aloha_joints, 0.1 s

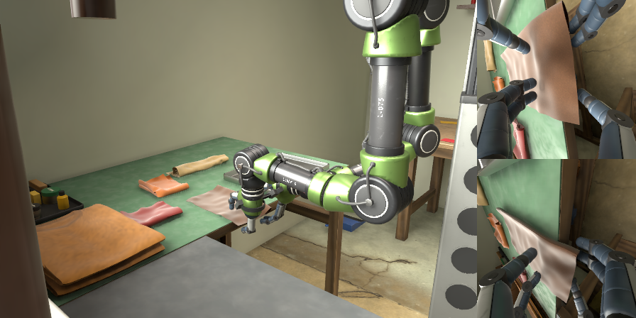R joints -54 -14 94 -91 -56 -78, 449 -4 1, 70 0 -71, -71 6 -70, 60, tips 0 -39 146, 12 38 147, -12 38 146. L joints -13 -10 106 5 -93 -23, 469 75 1, 54 -46 -71, -59 39 -71, 60, tips 0 39 146, 12 -38 147, -12 -38 147. Torso joints 602. Base. Camera -74 1053 534, 46 -83 -30, -87 -48 -1
[-0.226, -0.171, 1.856, 0.094, -1.630, -0.403, 0.48, 0.000, 0.039, 0.146, 0.012, -0.038, 0.147, -0.012, -0.038, 0.147, -0.942, -0.250, 1.632, -1.587, -0.974, -1.363, 0.47, 0.000, -0.039, 0.146, 0.012, 0.038, 0.147, -0.012, 0.038, 0.146, 0.602, 0.000, 0.000, 0.000]

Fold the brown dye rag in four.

[-0.225, -0.160, 1.883, 0.095, -1.668, -0.401, 0.48, 0.000, 0.039, 0.146, 0.012, -0.039, 0.147, -0.012, -0.038, 0.147, -0.927, -0.255, 1.676, -1.565, -0.958, -1.409, 0.47, 0.000, -0.039, 0.146, 0.012, 0.038, 0.147, -0.012, 0.038, 0.146, 0.602, 0.000, 0.000, 0.000]
